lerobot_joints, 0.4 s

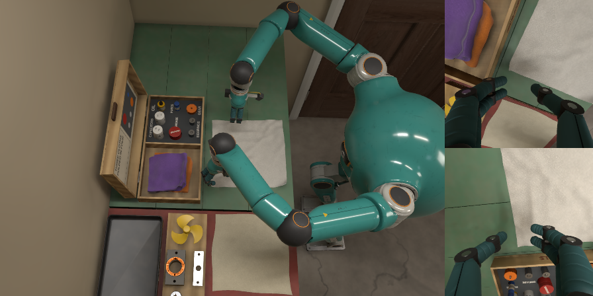R joints 123 66 -77 102 101 -91 -24, 528 -158 850, 1 -1 -100, 4 100 -1, 39, tips 0 -28 146, 12 27 147, -12 27 147. L joints 134 52 -92 83 -72 85 -100, 581 95 853, 0 0 -100, -93 -38 0, 39, tips 0 29 146, 12 -27 147, -12 -27 147. Torso joints 308. Base. Camera 615 608 2126, -3 -44 -90, -100 -2 4
{"right_j1.pos": 123.3, "right_j2.pos": 66.3, "right_j3.pos": -76.8, "right_j4.pos": 101.8, "right_j5.pos": 100.7, "right_j6.pos": -91.3, "right_j7.pos": -24.3, "right_grip.pos": 31, "right_thumb_x.pos": 0.0, "right_thumb_y.pos": -28.4, "right_thumb_z.pos": 145.9, "right_index_x.pos": 11.5, "right_index_y.pos": 27.4, "right_index_z.pos": 146.8, "right_middle_x.pos": -11.5, "right_middle_y.pos": 27.0, "right_middle_z.pos": 147.3, "left_j1.pos": 134.3, "left_j2.pos": 52.4, "left_j3.pos": -91.7, "left_j4.pos": 82.9, "left_j5.pos": -72.2, "left_j6.pos": 84.8, "left_j7.pos": -100.3, "left_grip.pos": 31, "left_thumb_x.pos": 0.0, "left_thumb_y.pos": 28.5, "left_thumb_z.pos": 145.5, "left_index_x.pos": 11.5, "left_index_y.pos": -27.3, "left_index_z.pos": 146.5, "left_middle_x.pos": -11.5, "left_middle_y.pos": -27.3, "left_middle_z.pos": 146.6, "t1.pos": 308.5, "forward.pos": 0.0, "left.pos": 0.0, "turn_left.pos": 0.0}

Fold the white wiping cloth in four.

{"right_j1.pos": 124.1, "right_j2.pos": 65.5, "right_j3.pos": -77.0, "right_j4.pos": 108.5, "right_j5.pos": 101.4, "right_j6.pos": -90.0, "right_j7.pos": -18.1, "right_grip.pos": 33, "right_thumb_x.pos": 0.0, "right_thumb_y.pos": -29.4, "right_thumb_z.pos": 145.9, "right_index_x.pos": 11.5, "right_index_y.pos": 29.0, "right_index_z.pos": 146.9, "right_middle_x.pos": -11.5, "right_middle_y.pos": 28.3, "right_middle_z.pos": 147.2, "left_j1.pos": 135.0, "left_j2.pos": 47.6, "left_j3.pos": -92.8, "left_j4.pos": 79.5, "left_j5.pos": -71.2, "left_j6.pos": 84.1, "left_j7.pos": -83.2, "left_grip.pos": 32, "left_thumb_x.pos": 0.0, "left_thumb_y.pos": 29.1, "left_thumb_z.pos": 145.5, "left_index_x.pos": 11.5, "left_index_y.pos": -28.3, "left_index_z.pos": 146.5, "left_middle_x.pos": -11.5, "left_middle_y.pos": -28.3, "left_middle_z.pos": 146.6, "t1.pos": 311.1, "forward.pos": 0.1, "left.pos": 0.0, "turn_left.pos": 0.0}
